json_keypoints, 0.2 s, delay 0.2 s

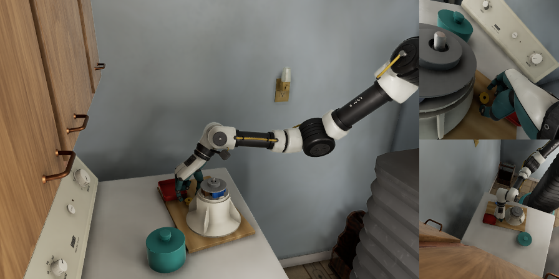R 536 -439 43, 0 1 -100, 98 19 0, 27, tips 15 18 124, 15 75 125, 6 44 74, -10 40 66, -21 39 60. Base. Camera 693 428 634, -23 -88 -40, -97 26 0
{"arm": {"points": [536.1, -440.0, 163.2, 513.5, -443.1, 43.1, 559.4, -434.0, 43.4], "thumb": [15.3, 17.7, 124.4], "index": [15.3, 75.4, 125.4], "middle": [6.0, 43.6, 74.1], "ring": [-9.6, 40.4, 65.5], "little": [-21.4, 38.9, 59.8]}, "base": [0.0, 0.0, 0.000]}

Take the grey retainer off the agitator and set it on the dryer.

{"arm": {"points": [524.3, -453.5, 229.3, 505.1, -427.6, 111.4, 551.2, -434.3, 111.6], "thumb": [15.4, 17.6, 124.4], "index": [15.2, 75.2, 125.5], "middle": [6.0, 43.7, 74.3], "ring": [-9.6, 40.5, 65.2], "little": [-21.3, 38.8, 59.8]}, "base": [0.0, -0.1, 0.000]}
